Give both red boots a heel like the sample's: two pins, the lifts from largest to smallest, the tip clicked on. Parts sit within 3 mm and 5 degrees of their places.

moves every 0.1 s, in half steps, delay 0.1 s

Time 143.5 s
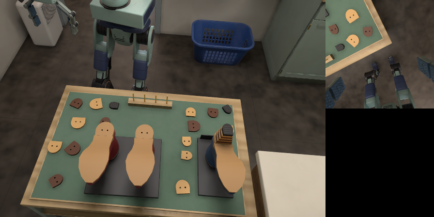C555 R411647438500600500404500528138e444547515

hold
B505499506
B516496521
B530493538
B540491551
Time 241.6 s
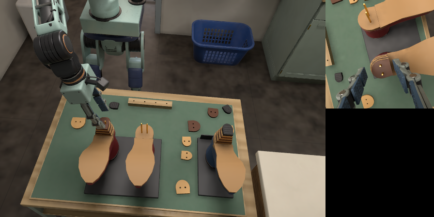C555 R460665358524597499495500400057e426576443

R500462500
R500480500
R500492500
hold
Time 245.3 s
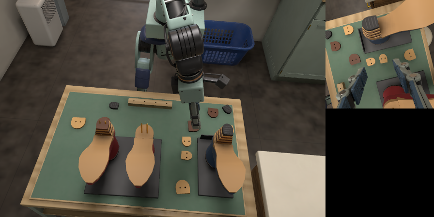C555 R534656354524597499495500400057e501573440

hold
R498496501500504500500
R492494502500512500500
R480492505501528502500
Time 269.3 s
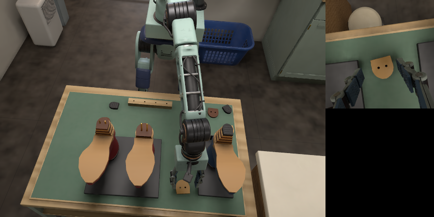C555 R532715321501598481400500494070e521614415

R496522498
R496532498
R496534498
R499528498
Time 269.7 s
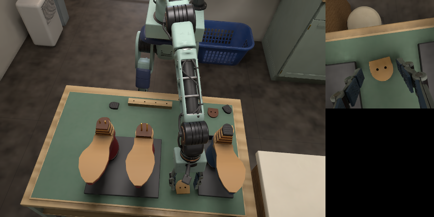C555 R531720321501598481400500494070e521618414

R500522500
R500512500
R500506500
R500504500
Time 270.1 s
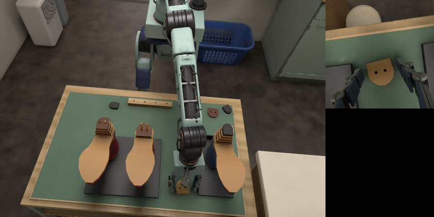C555 R531724320501598481400500494070e521620414

hold
R500500500
R500498500500500500470
hold
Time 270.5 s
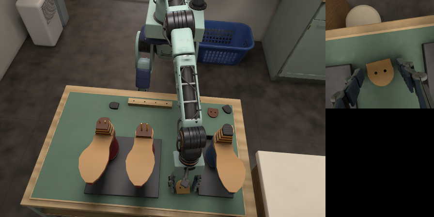C555 R531724320501598481400500494069e521620414

R500500500
hold
hold
hold
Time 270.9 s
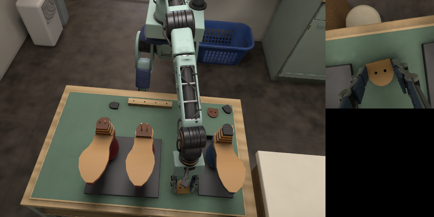C555 R531724320501598481400500494051e521620414

hold
hold
hold
hold
R500494500
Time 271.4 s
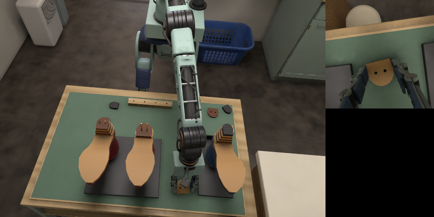C555 R531724320501598481400500494051e521620414

R500484500
R498458504
R496434509500502500500
R492410521502504499500
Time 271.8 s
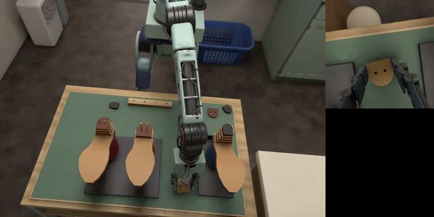C555 R530715321501598480400500494051e521613416

R487396533502508499500
R482386544502510499500
R477386551503510501500
R472390554503510501500
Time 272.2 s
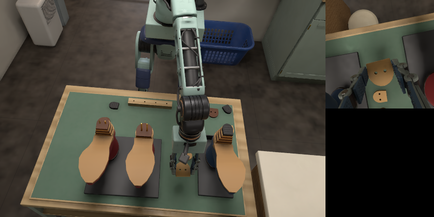C555 R527692330500598480400500501051e519590425

R464394556503510501500e476414558
R447404555503508501500
R428414552503506501500
R413434545502502499500
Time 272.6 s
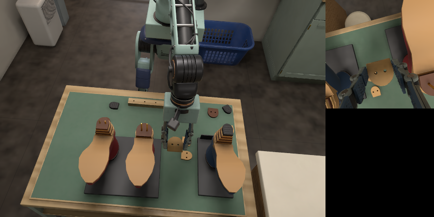C555 R516670342499598481400500507051e513573439

R405456536502498499500
R412480524503496501500
R429494514501496502500
R455504506
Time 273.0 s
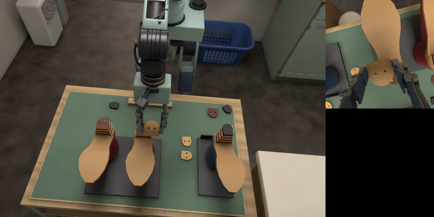C555 R497664348500598481400500505051e505568445

R476508503
R491508501
hold
hold
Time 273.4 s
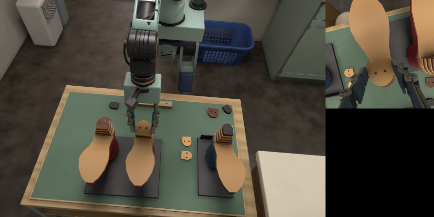C555 R494665349499598481400500504051e503568445

hold
R501500509
R501502521
R502504527
R500508528
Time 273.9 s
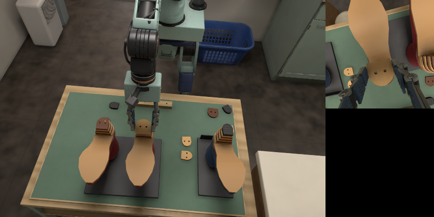C555 R494666351499598481400500505051e504566447

R501508521
R500508516500502500500
R501510509
R499508503
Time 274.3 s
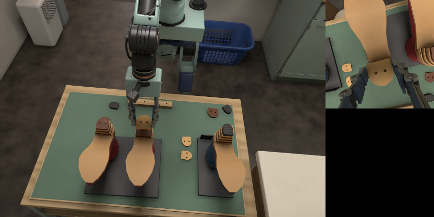C555 R494667356499598481400500505051e504564450

R500508500
R500510500
R501512502
R500514500
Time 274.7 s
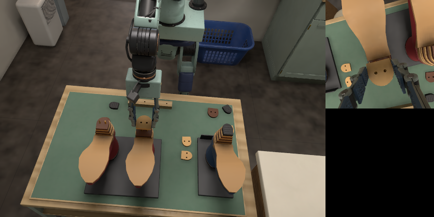C555 R494670356499598481400500505051e504565449

hold
hold
hold
R500516500
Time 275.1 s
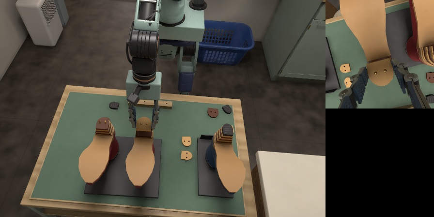C555 R494671356499598481400500505051e504565449

R500532500500498500500
R500538500
R498536501
R499526503
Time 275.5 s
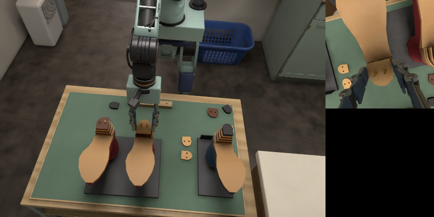C555 R494678356499598481400500505051e503567446

R500516500500498500515
hold
hold
hold
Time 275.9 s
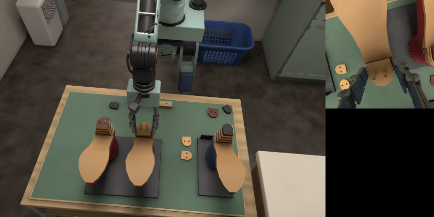C555 R494681356499598481400500504065e503568445

hold
hold
R500494500
R499486503
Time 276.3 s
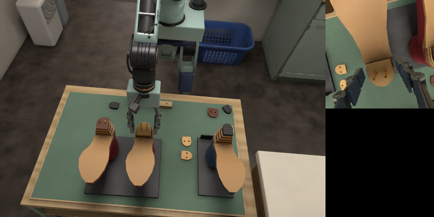C555 R494680356499598481400500504066e503568445

R501474513500498500500
R507468528502492499500
R525474553504482500500
R543486572507470500500
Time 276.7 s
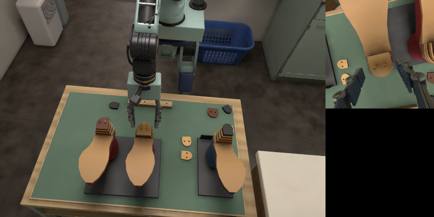C555 R496674363501598482400500496066e503563452

R567506574507458500500
R589524568507450500500
R602538562508446502500
R605542559508446502500
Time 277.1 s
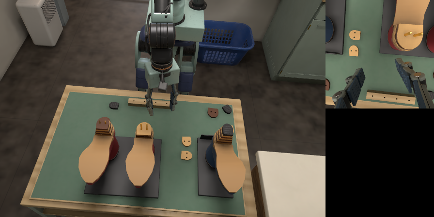C555 R515678378505599488408500461066e507558458

R604546557507444503500
R603548555507444503500
R603552555507446503500
R600558555505446504500
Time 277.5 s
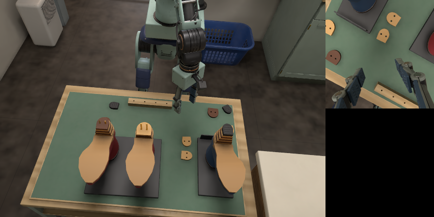C555 R535688389505600494428500430066e511559456

R597560549503446505500
R596564548503446505500
R591564543503450505500
R585562540502454503500
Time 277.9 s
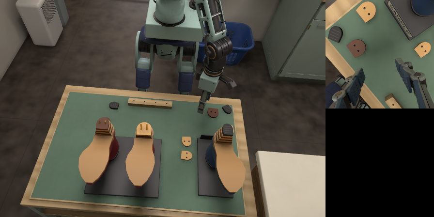C555 R559703401502600499467500406066e523566446

R568554532502464503500
R549546524501476502500
R528536516500486500500
R511524507500494500500
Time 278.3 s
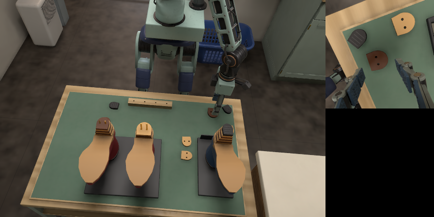C555 R570714407500600500487500401066e533572441

hold
R500502500
hold
hold
R499510498
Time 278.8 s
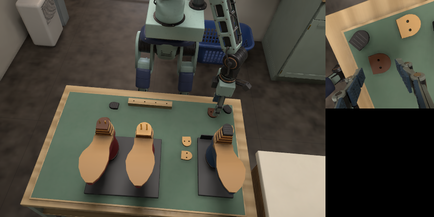C555 R571715407500600500488500401066e533573440

R499522498
R499532498
R499534498
R499528498
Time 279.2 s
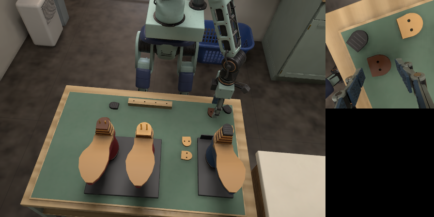C555 R570721406500600500488500401066e535577437

R502520499
R500512500
R498506501
hold
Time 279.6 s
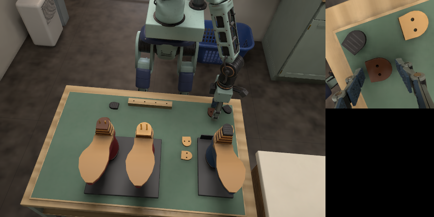C555 R570724406500600500488500401066e537579435

R500502500
R500502500500502500471
R500500500
hold
